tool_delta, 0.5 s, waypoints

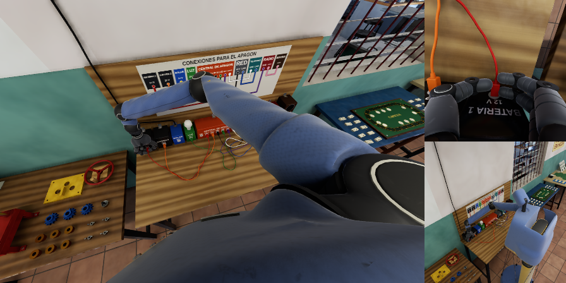R -445 842 520, -4 100 1, -94 -3 -33, 9, tips 0 -17 158, 15 13 158, -15 17 161. Base. Head -20 54. Camera 878, 0 81 58, 100 0 0

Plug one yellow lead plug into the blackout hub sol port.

R501500500500500500516t500492501i500510502m500506500 B500500500
